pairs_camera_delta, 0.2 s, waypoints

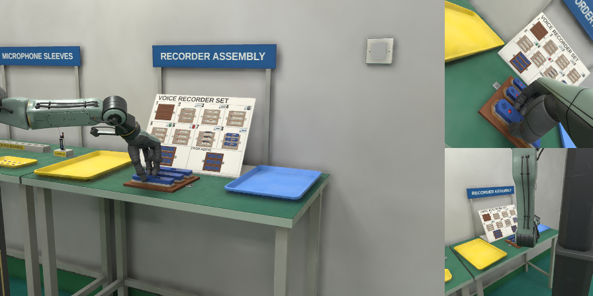R -243 84 1416, 17 96 21, 37 -26 89, 27, tips 20 32 149, 31 79 150, 8 77 150, -13 52 67. Base. Camera 399, 1 -98 -19

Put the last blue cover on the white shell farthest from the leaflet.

position x=+0 y=+1 z=+0 grip=+1 thumb thumb_x=+0 thumb_y=-1 thumb_z=+0 index index_x=+0 index_y=+1 index_z=+0 middle middle_x=+0 middle_y=+1 middle_z=+0 ring ring_x=+0 ring_y=+0 ring_z=+0
